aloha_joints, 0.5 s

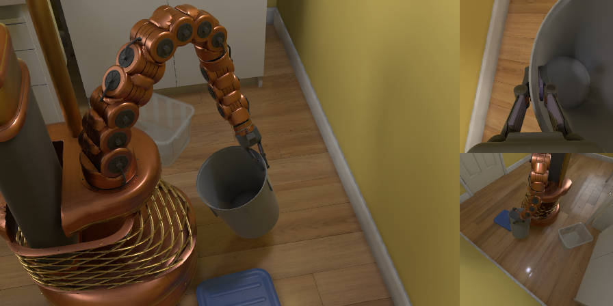R joints -27 15 -3 31 -78 13 8, 526 33 390, 36 -56 -75, -93 -23 -27, 5. Torso joints 178. Camera 222 -1070 1674, 12 67 -73, 98 -18 -1
[-0.474, 0.267, -0.051, 0.541, -1.366, 0.224, 0.138, 0.05, 0.178]

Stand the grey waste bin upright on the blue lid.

[-0.169, 0.286, -0.073, 0.537, -1.478, 0.199, -0.026, 0.00, 0.177]
